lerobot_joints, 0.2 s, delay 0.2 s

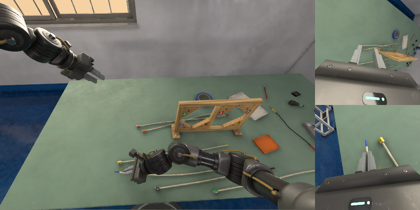R joints 31 11 -77 101 -41 -33 -128, 296 143 40, -2 74 -67, 99 -10 -14, 4. L joints 120 47 -122 108 -44 10 -21, 587 252 354, 34 -39 -85, 0 -91 42, 33. Torso joints 853. Base. Head 0 50. Camera 127 0 725, 64 0 -77, 0 -100 0
{"right_j1.pos": 30.6, "right_j2.pos": 11.3, "right_j3.pos": -76.6, "right_j4.pos": 101.4, "right_j5.pos": -40.7, "right_j6.pos": -33.4, "right_j7.pos": -128.1, "right_grip.pos": 3, "left_j1.pos": 120.2, "left_j2.pos": 47.5, "left_j3.pos": -122.1, "left_j4.pos": 108.0, "left_j5.pos": -43.7, "left_j6.pos": 9.5, "left_j7.pos": -21.3, "left_grip.pos": 30, "t1.pos": 853.2, "forward.pos": 0.0, "left.pos": 0.0, "turn_left.pos": 0.0, "pan.pos": -0.1, "tilt.pos": 49.9}

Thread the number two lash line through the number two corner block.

{"right_j1.pos": 28.9, "right_j2.pos": 11.1, "right_j3.pos": -71.3, "right_j4.pos": 102.4, "right_j5.pos": -37.7, "right_j6.pos": -36.6, "right_j7.pos": -117.7, "right_grip.pos": 0, "left_j1.pos": 120.1, "left_j2.pos": 47.5, "left_j3.pos": -122.1, "left_j4.pos": 108.0, "left_j5.pos": -43.7, "left_j6.pos": 9.5, "left_j7.pos": -21.4, "left_grip.pos": 30, "t1.pos": 853.2, "forward.pos": 0.0, "left.pos": 0.0, "turn_left.pos": 0.0, "pan.pos": -0.2, "tilt.pos": 49.9}
